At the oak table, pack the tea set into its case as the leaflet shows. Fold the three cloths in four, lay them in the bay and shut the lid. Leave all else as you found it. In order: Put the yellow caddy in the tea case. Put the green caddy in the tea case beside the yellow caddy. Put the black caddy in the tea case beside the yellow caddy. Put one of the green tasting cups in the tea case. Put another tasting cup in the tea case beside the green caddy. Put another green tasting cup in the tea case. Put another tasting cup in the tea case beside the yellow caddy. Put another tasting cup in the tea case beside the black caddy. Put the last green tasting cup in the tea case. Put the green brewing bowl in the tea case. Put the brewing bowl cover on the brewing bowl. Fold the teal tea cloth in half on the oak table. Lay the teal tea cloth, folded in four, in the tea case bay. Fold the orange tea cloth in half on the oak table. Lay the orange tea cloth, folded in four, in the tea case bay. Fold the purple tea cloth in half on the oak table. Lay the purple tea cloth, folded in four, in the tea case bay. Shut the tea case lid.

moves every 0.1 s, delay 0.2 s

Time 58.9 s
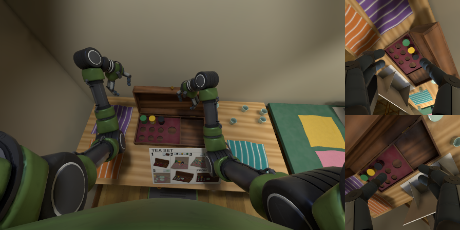C560 R526658360500600500582501443060t500461645i512538646m488538647e554648277 L436642372500600500568500574067t500543645i512459646m488459647e439641294 E503560

R556488505500508500500
R557489506500509500500t500498500i500502500m500502500
R557489506500509499500
R555490506500509499500t500498500i500502500m500502500
R549491505500508499500
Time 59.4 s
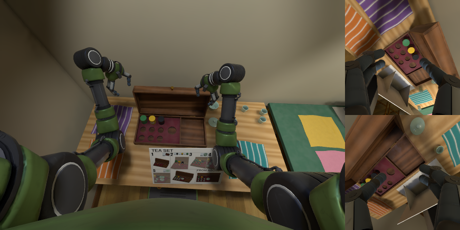C560 R550651363499600500576501435064t500459645i512540646m488540647e562646281 L436642372500600500568500574067t500543645i512459646m488459647e439641294 E503560

R540492504500506500500
R529494502500504500500
R520496501500503500500
R511497500500502499500
hold
